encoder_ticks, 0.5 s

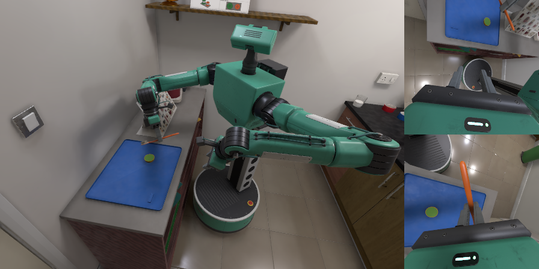R joints 77 24 -67 99 -88 89 85, 557 13 290, -7 39 -92, 23 90 37, 11. L joints -31 109 38 120 129 -64 -8, 469 291 356, 7 -52 -85, -70 -64 33, 42. Torso joints 659. Base. Camera 783 695 900, -44 -64 -63, -85 52 7
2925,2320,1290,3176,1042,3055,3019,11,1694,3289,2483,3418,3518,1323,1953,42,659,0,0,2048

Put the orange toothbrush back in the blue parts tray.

2914,2301,1234,3172,984,3054,2360,0,1934,3138,2303,3477,3248,995,2396,42,659,0,0,2048
